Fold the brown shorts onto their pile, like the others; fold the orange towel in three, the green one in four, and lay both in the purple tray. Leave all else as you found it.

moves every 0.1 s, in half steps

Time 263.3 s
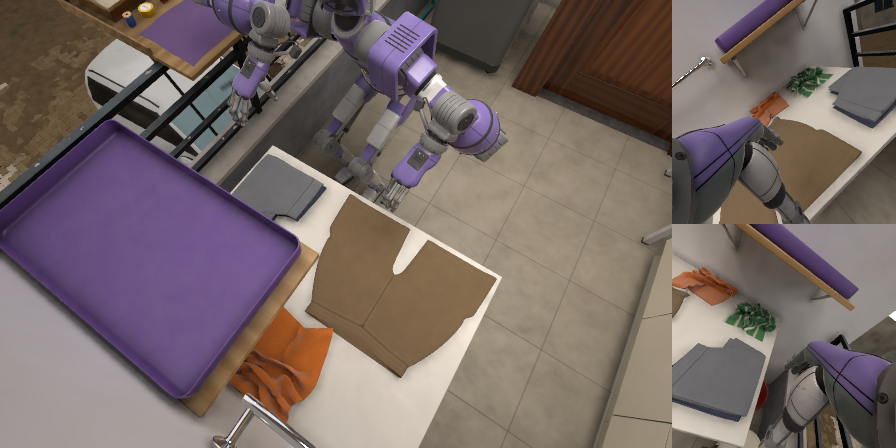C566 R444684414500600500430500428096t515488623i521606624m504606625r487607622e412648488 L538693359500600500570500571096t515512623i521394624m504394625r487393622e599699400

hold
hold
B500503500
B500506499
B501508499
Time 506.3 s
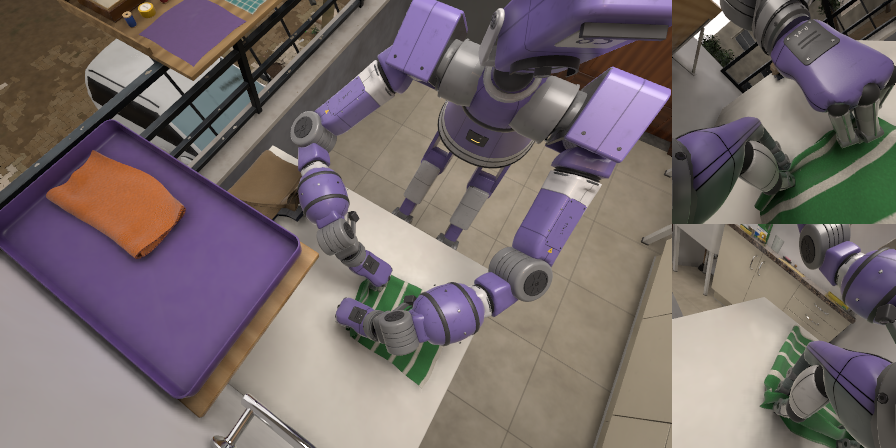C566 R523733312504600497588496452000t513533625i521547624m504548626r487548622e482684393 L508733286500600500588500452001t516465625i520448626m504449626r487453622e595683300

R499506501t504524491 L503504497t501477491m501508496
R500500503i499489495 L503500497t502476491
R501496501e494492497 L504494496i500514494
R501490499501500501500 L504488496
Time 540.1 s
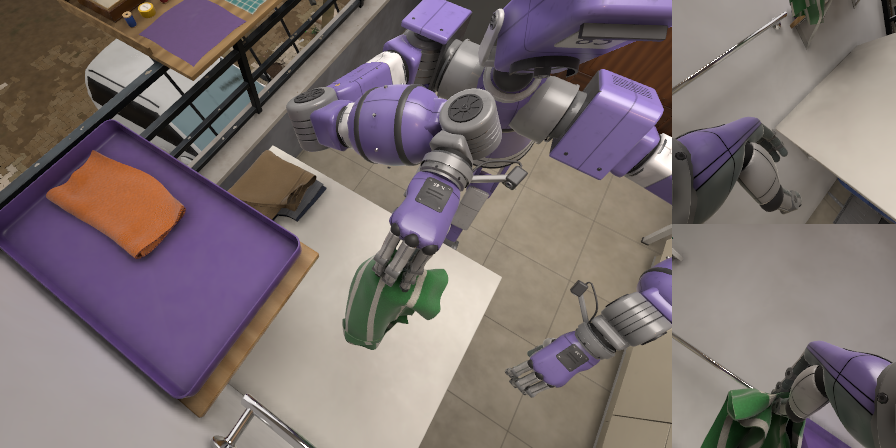C566 R518612278467576444461435435000t515532625i524544624m504547625r488547622e489628358 L594697256489599492580514559053t515487624i521420625m504419626r487419621e684644309

R471436493493500505500e498466511
R469434493492500503500
R463440493492500503500
R457444494493500505500
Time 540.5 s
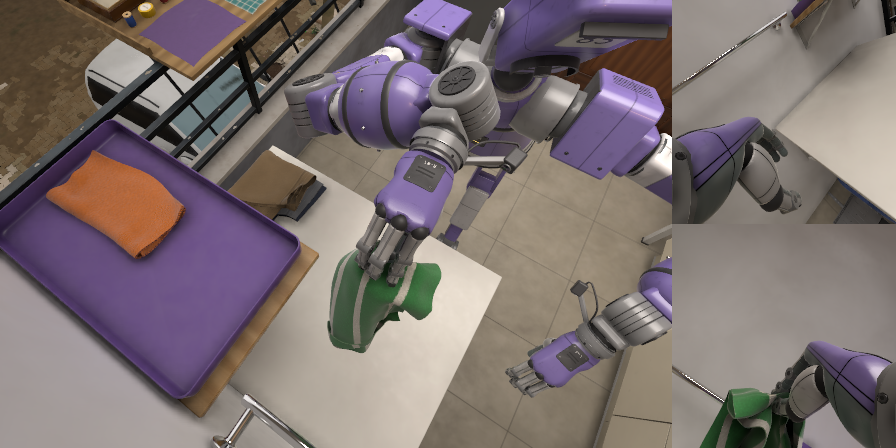C566 R512598277465573441462431438000t515532625i524544624m504547625r488547622e488622360 L594697256489599492580514559053t515487624i521420625m504420626r487419621e684644309

R453446492493500505500
R451450491493500505500
R453458492493500505500
R459464495494500503500
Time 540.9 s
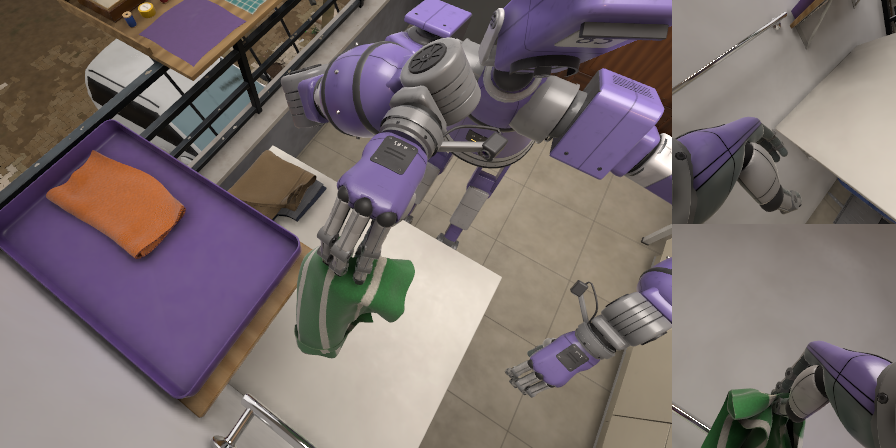C566 R503589275463569438464428440000t515532625i524544624m504547625r488547622e487619363 L594697256489599492580514559053t515487624i521420625m504419626r487419621e684644309

R467474495496500502500
R477482495496500502500
R489492498
hold
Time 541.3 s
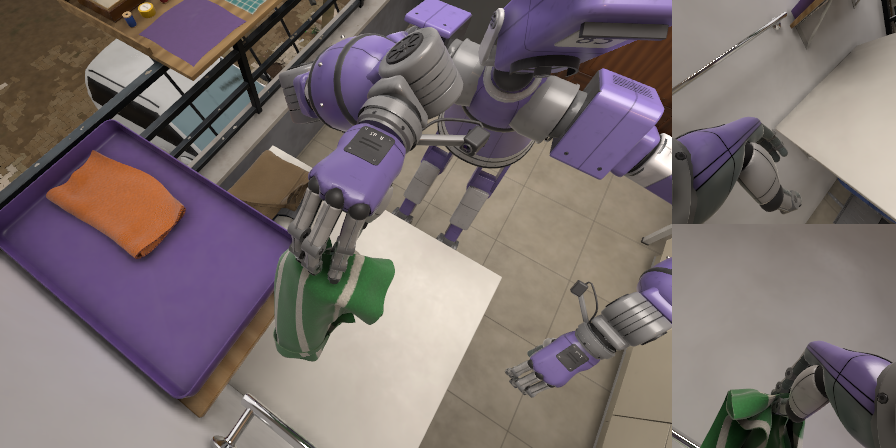C566 R496583274462567436465426443000t515532625i524544624m504547625r488547622e487618364 L594697256489599492580514559053t515487624i521420625m504419626r487419621e684644309

hold
hold
hold
hold
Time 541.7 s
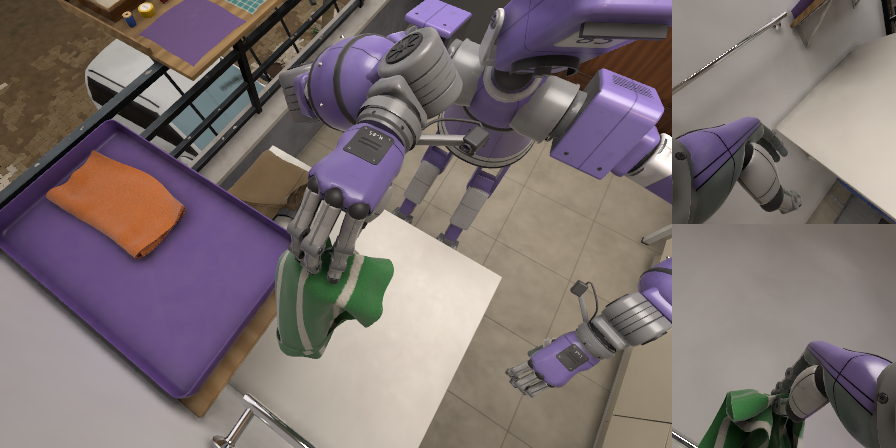C566 R496583274462567436465426443000t515532625i524544624m504547625r488547622e487618364 L594697256489599492580514559053t515487624i521420625m504419626r487419621e684644309

R492500500
R480498501
R466498502499500501500e487500518
R455496502
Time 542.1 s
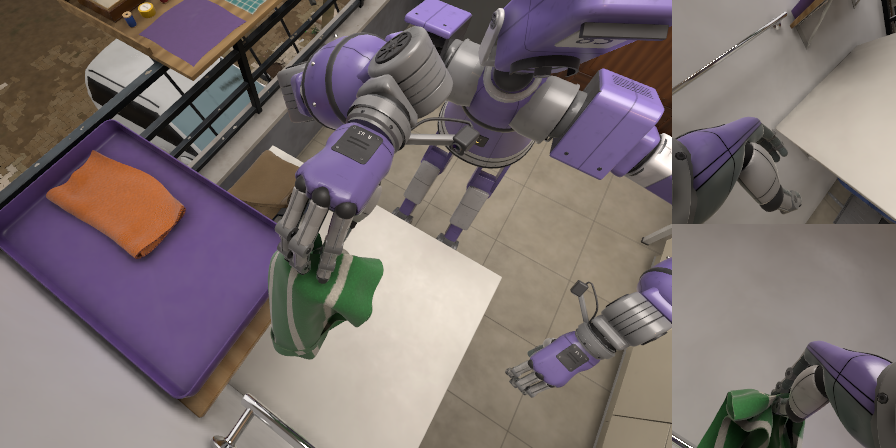C566 R493583274462567436466425443000t515532625i524544624m504547625r488547622e485618366 L594697256489599492580514559053t515487624i521420625m504419626r487419621e684644309

R446496503496500502500
R441494503496500502500
R436500502
R436498502497502503500
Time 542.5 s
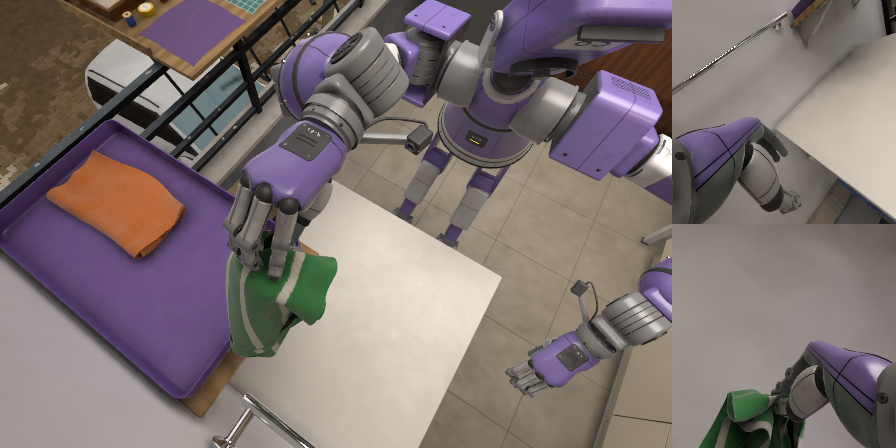C566 R480582274461565435466424444000t515532625i524544624m504547625r488547622e482620370 L594697256489599492580514559053t515487624i521420625m504419626r487419621e685644309

R436500502
R436500502496500502500
R438500500496500502500
R436500499496502502500
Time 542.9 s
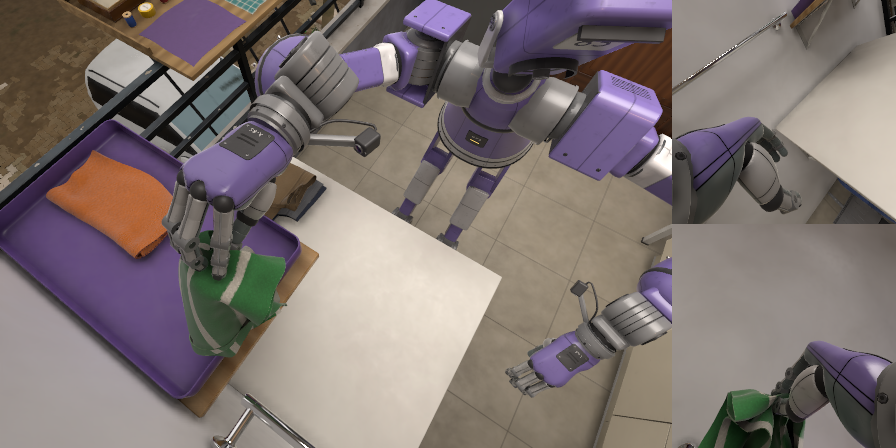C566 R469582274460563434467423446000t515532625i524544624m504547625r488547622e479623373 L594697256489599492580514559053t515487624i521420625m504419626r487419621e685644309

R435500498
R436500499497500503500e492500515
R438502497497500503500
R438504497496500502500
